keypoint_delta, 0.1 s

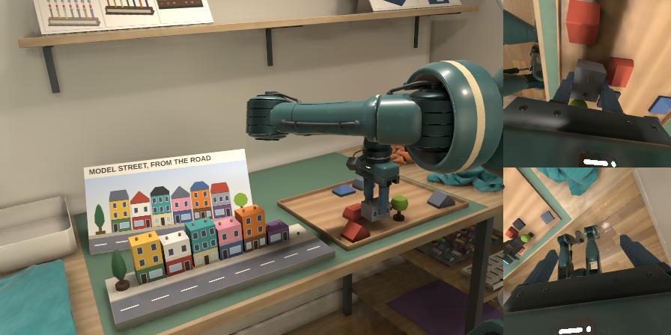R 722 192 1034, -12 99 -1, 99 12 4, 110. L 280 451 955, 0 100 0, -37 0 93, 43. Base. Camera 1290, -2 32 95, 100 7 0

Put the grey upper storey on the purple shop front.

R500500500 L469466495504500488497500507 B500500500
